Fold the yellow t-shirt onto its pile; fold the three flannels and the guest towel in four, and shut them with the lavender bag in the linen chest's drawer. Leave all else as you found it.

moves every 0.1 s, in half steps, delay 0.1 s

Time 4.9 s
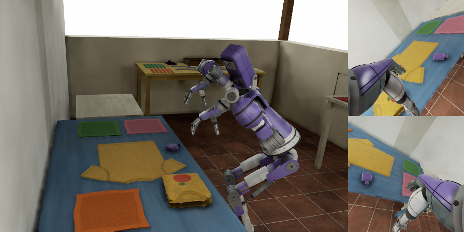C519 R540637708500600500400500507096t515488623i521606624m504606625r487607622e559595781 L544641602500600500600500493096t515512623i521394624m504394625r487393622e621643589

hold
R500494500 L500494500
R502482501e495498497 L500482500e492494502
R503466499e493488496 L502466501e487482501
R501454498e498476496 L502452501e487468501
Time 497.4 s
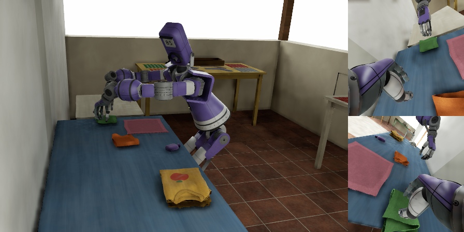C519 R402666770499600497503497400036t515521624i521573626m504572625r487572622e455626842 L406656679500600500573500431030t515476624i521431626m504430626r488430622e491600635

hold
R502496501
hold
hold
B499500500
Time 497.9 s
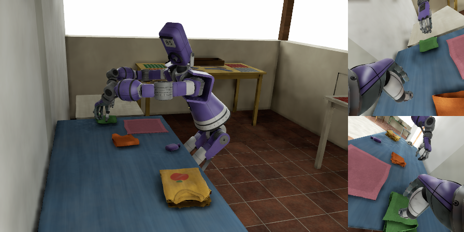C519 R402664771500600496500496400036t515521624i521573626m504572625r487572622e455625843 L406656678500600500573500431030t515476624i521431626m504430626r488430622e491600635

B493498500
B483495500
B470492500
B458489500
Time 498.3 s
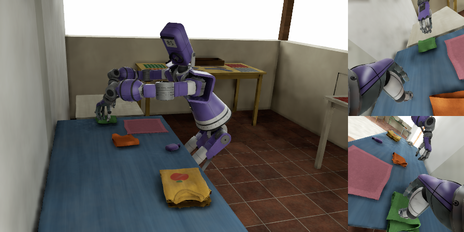C519 R408664774500600496500496400036t515521624i521573626m504572625r487572622e461625846 L411657682501600500573500431030t515476624i521431626m504430626r488430622e497600639

B449486500
B442484501
B439483501
B438482500
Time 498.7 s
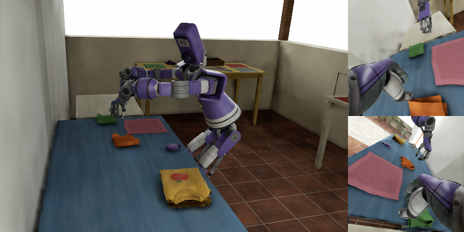C519 R429664786500600496500496400036t515521624i521573626m504572625r487572622e482625858 L433656694500600500573500431030t515476624i521431626m504430626r488430622e518600651

B440483500
B444484500
B451486500
B462489500
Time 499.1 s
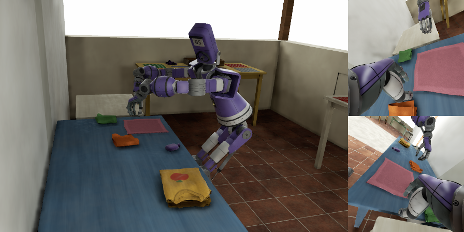C519 R451663799500600496500496400036t515521624i521573626m504572625r487572622e504625871 L455656707500600500573500431030t515476624i521431626m504430626r488430622e539600664

B473493500
B486496500
hold
hold
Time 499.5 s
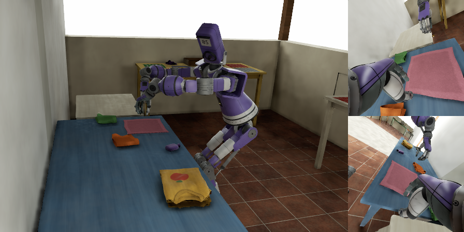C519 R458664803500600496500496400036t515521624i521573626m504572625r487572622e511625875 L462656711500600500573500431030t515476624i521431626m504430626r488430622e546600668

hold
hold
hold
hold
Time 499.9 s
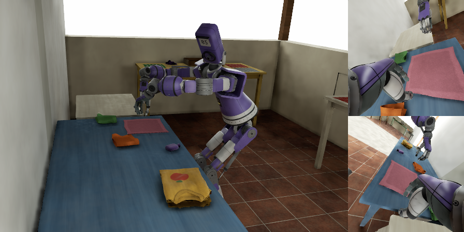C519 R457664803500600496500496400036t515521624i521573626m504572625r487572622e510625875 L461656711500600500573500431030t515476624i521431626m504430626r488430622e546600667

hold
R496500495500504500500t500503500i500497500m500497500r500498500 L497500501500496500500
R494500491500510500500t500508498i500495499m500498499 L494500501500492500500
R489500483500516500500t500502500i500498500m500498500r500498500 L489502502500486500500
R486500478500520500500t501509498i500495499m500497499 L486504503500482500500
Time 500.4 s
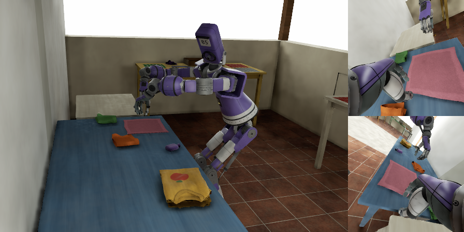C519 R456664802500600496495496400028t515526624i521569625m504570625r487571622e510625874 L460656711500600500576500435030t515476624i521431626m504430626r488430622e545600668

R483502475502522501500t502517496i500490498m500494499 L483504503500480500500
R482502473502526501500t500498500i500501500m500500501 L483506503500478500500
R482502473500528500500t499492502i500504501m500502501 L483508503500476500500
R481502471500528500500 L483510503499476502500
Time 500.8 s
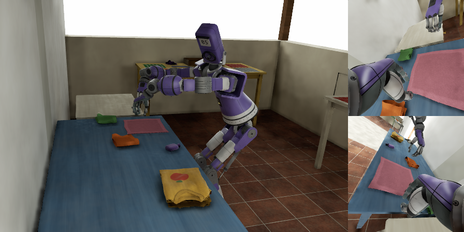C519 R453664796499600497477497403018t516533622i521565624m504567625r487570622e508626872 L457657712500600501585500447030t515476624i521431626m504430626r488430622e544598670

R481504471500526500500 L483510503499478502500
R481504471500526500500 L483512503500478500500e486486514
R478504471500528500500t500499500 L483514503500478500500
R480504472502528501500 L483514503500478500500
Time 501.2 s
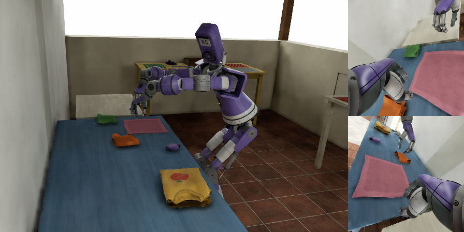C519 R449665790499600497459497409029t515525624i521569625m504569625r487570622e505627868 L453660712500600500592500462030t515476624i521431626m504430626r488430622e541595672

R479506470502528501500 L484514502500478500500
R479506470500526500500 L484516502500478500500
R479506470500526500500 L486518503497478501500
R481506471500528500500 L486516503499480502500
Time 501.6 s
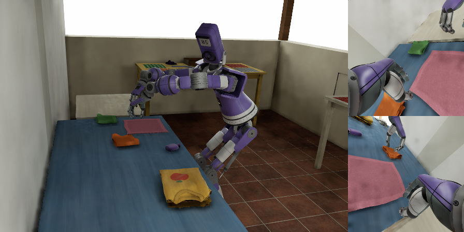C519 R444666784499600498441498419029t515525624i521569625m504569625r487570622e502628863 L450663713500600500597500477030t515476624i521431626m504430626r488430622e538595675

R480508472500528500500 L487516501500480500500
R479508470499528502500e484500470 L486518503500480500500
R479510470501526503500 L486520503500480500500
R479510470502526501500 L487520501500480500500e483502518
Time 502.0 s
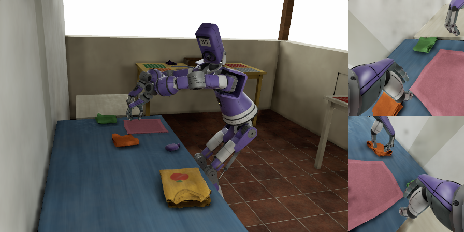C519 R440668778499600498426498433029t515525624i521569625m504569625r487570622e499628856 L447667713500600500600500492030t515476624i521431626m504430626r488430622e534595679

R476512467500528500500 L487520501500478500500e481500521
R476514465500530500500 L486518503500480500500
R474520463500530500500 L486522503500480500500
R474524463500528500500 L487524501499480502500
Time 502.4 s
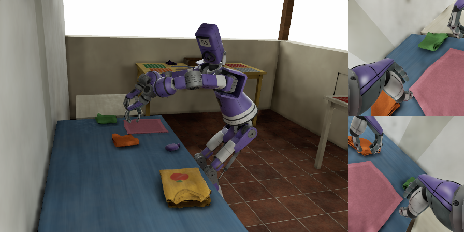C519 R435670772499600499415498447029t515525624i521569625m504569625r487570622e496630849 L445671714500600500600500505030t515476624i521431626m504430626r488430622e532596682

R476532467500526500500 L490530501499480502500
R482536473501524503500 L492532502500484500500
R491542482501522503500 L494540501498486499500
R497544491500518500500 L497544501500488500500
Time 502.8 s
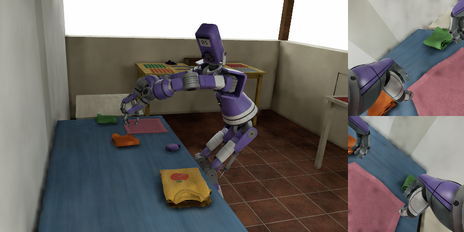C519 R430677764498600499406498466029t515525624i521569625m504569625r487570622e494634837 L442677714500600500598500520030t515476624i521431626m504430626r488430622e527600686

R499542497500512500500 L500542500500492500500
R501536498500508500500 L500534500500496500500e494516508
R500520500 L500520500e494504508
L500508500e497498505
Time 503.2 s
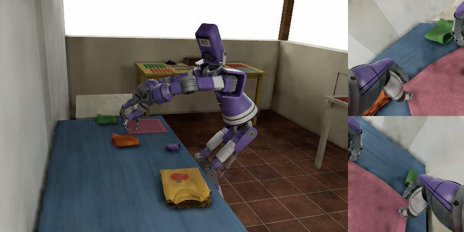C519 R430685764499600499403498475029t515525624i521569625m504569625r487570622e495637834 L442685714500600500597500525030t515476624i521431626m504430626r488430622e526604688

Le500502500
hold
hold
hold
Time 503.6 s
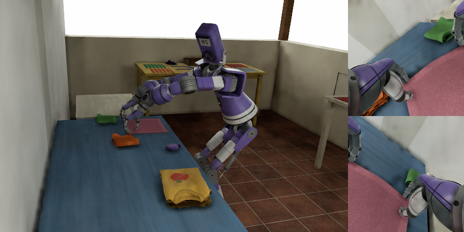C519 R430686764498600499403498475029t515525624i521569625m504569625r487570622e495637834 L442686714500600500597500525030t515476624i521431626m504430626r488430622e526604688

hold
R500502500 L500500500
R500504500 L500504500
R500508500 L500508500
R500508500 L500510500
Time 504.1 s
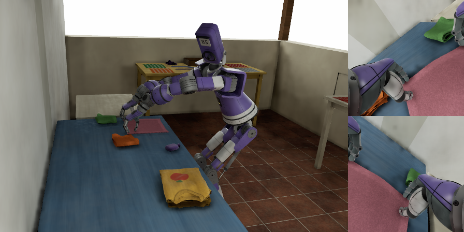C519 R430686764498600499403498474029t515525624i521569625m504569625r487570622e495638834 L442686714500600500597500525030t515476624i521431626m504430626r488430622e526605688

R500510500 L500510500
R500510500 L500510500
R500510500 L500510500
R500512500 L500510500i500499499
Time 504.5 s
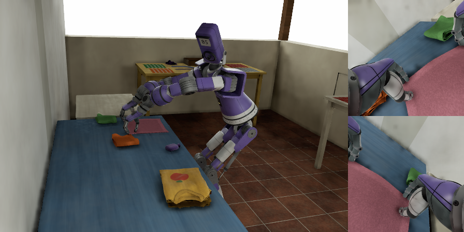C519 R430687764498600499403498474029t515525624i521569625m504569625r487570622e495638834 L442688714500600500597500525030t515476624i521432626m504431625r488430622e526606689

Ri500501500
Lt500499500
L502510501
L500512500t499499500i500499501
hold
L500510500
Rt501504500i500498500m500499500r500495500 L502510501t500498500i500499500r500504500
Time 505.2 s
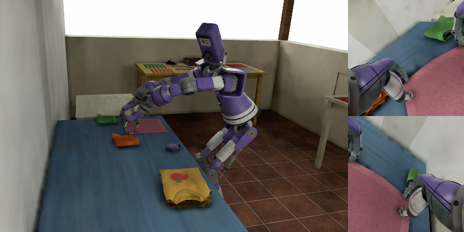C519 R430688764498600499403498474030t514524624i521569625m504569625r487570622e495638834 L442688714500600500597500525030t515476624i521432625m504431625r488430622e526606689

R502512501t502515497i500492499m500496499r500494500 Lt501488498i500505499m500503499r500506500
Rt503525493i500487497m500493498 L504512501t502478494i500511497m500506498
R502512501t503526491i500485496m500491498r500496500 Lt503472490i499515495m501509497
R503510502t502518493i500488496m500492498r500496500 L504508501i499513496m501508498r500503500
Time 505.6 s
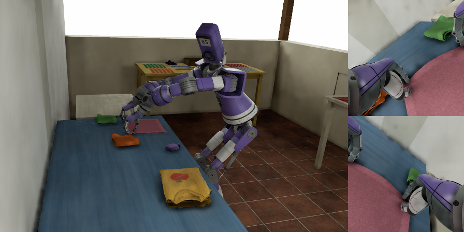C519 R430688763498600499403498474003t517543620i521560623m504563623r487564622e496638834 L442688714500600500597500525004t516457620i521440623m504436623r488436621e526606688

Rt501510496r500496500 L504506501t501489495
R505510503t501512495i499490497m500496499r500497500 L504508501t501489496i500509498m500504500r500503500
Rt500510496r500497500 L504510501t501489496i500510498m500504500
R506512502t501512495i499488497m501495499 Lt501488495i500511497m500505499r500503500
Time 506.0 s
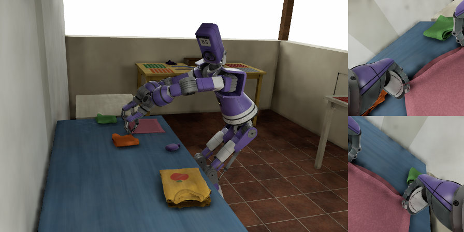C519 R430688764498600499403497474002t517544620i521560624m504560623r487560622e496639835 L443688714499600500597501525001t516456620i520440623m505439623r488439622e526606688

Rr500498500 L504512501t501486495i500512497m500506499r500503500
R505512503t501514494i500487496m500495499r500498500 L506512502t502486494i500512496r500503500
R505514503t501515494i500487496m500495499 Lt501485494i499513496m500506499r500503500
R505514503t501516493i499486495m500494498r500498500 L506512502t501484493m500507498
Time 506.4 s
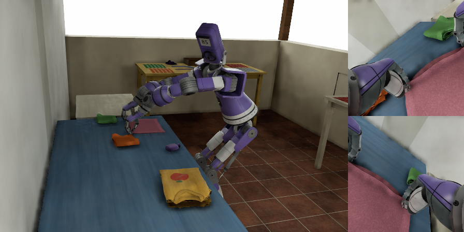C519 R431688764497600499403497474001t517543621i521560624m504559624r487557622e496639835 L443688714499600500597501525000t517456621i521441624m504441624r488443622e526606688

R505514503 L506512502i499514495r500502500
R505514503t501517493i499485495m500494498 L507512500m500507498
R507514504 L507512500t502483492i500515495r500501500
Rr500499500 L507512500r500501500
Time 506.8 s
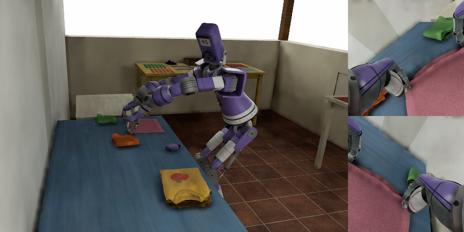C519 R431688764497600499403497474001t517544621i520561625m504558624r487556622e496639836 L444688715499600500597501525000t516456621i520441624m504441624r488444622e526606688

R507514504t502517492i500483494m501493498r500498500 L507512500m500507497r500501500
Lt502482492r500501500
R505514503t501518492 L507512500i500515494m501508497
R505514503m500493497 Lr500501500
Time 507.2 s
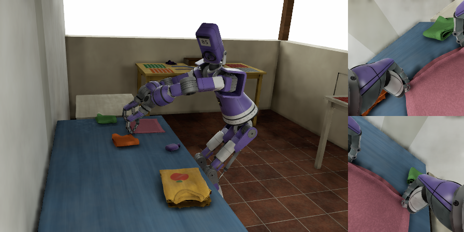C519 R432688764497600499403497474001t517544621i522560625m505558625r487554622e496639836 L444688715499600500597501525000t516456621i521441625m504442624r488446622e527606687

hold
R503512502m500492497
Ri498482494r500499500
hold
Rt501519491
Ri500482493m500492497r500499500
R502514504
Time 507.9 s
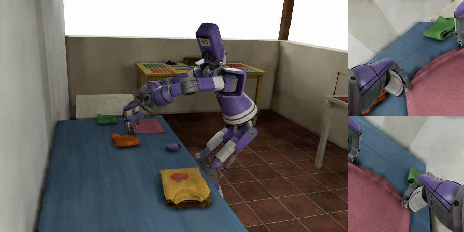C519 R432688764497600499403497474000t517543622i522560626m504557625r487553622e496639836 L444688715499600500597501525000t517456621i521441625m505442625r488446622e527605687

hold
Rt501520490
R502508501501500498500i498482493 L504506501
R503498502 L506496502500500500500
R505486503502500501500 L506484502499498502500
R506476502501500503500m501492496 L508474503498498503500i499516494
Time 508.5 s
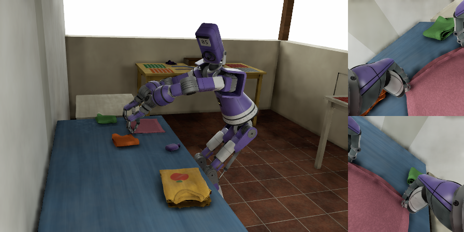C519 R433686764497600499403497474000t517543622i521560626m504557625r487552622e496639837 L445687715499600500597501526000t517456621i521441625m505442625r488446622e527604686

R508470503499500504500t502521490r500499500 L512468503498500506500t501481491
R511470502499500504500 L515468503497500508500
R515470503498502506500 L519468503497500508500m500508497r500501500
R520470506497500508500 L523472506499500509500
